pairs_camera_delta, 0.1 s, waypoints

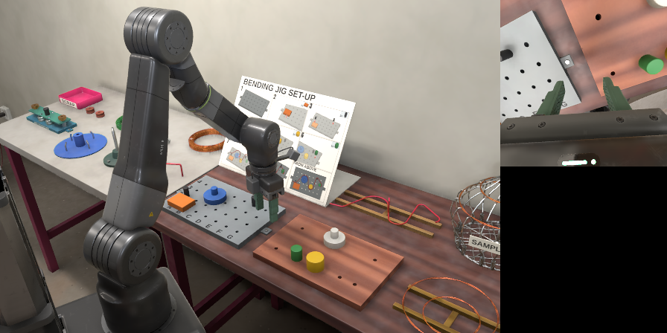R 43 117 1354, 7 86 51, 52 40 -76, 57. Base. Camera 881, -8 -86 -50

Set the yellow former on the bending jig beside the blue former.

position x=+82 y=+46 z=-89 rotation rx=+0.4 ry=+7.9 rz=+4.1 | base forward=+0 left=+0 turn_left=+0.0
